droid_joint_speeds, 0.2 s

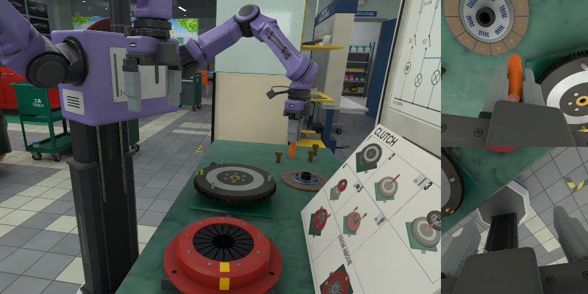R joints 150 48 51 123 -24 -98 88, 387 -175 310, 0 0 -100, 0 -100 0, 94. L joints 137 37 25 100 -35 -68 49, 518 283 165, 0 0 -100, 0 -100 0, 19. Torso joints 762. Base. Camera 822 -564 401, -54 78 -30, 81 58 4

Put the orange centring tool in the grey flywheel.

[-0.01, -0.02, 0.01, -0.01, 0.00, 0.01, 0.00, 0.00, 0.10, -0.29, 0.16, 0.46, -0.06, 0.25, 0.51, 1.00, 0.001, 0.000, 0.000, 0.00]
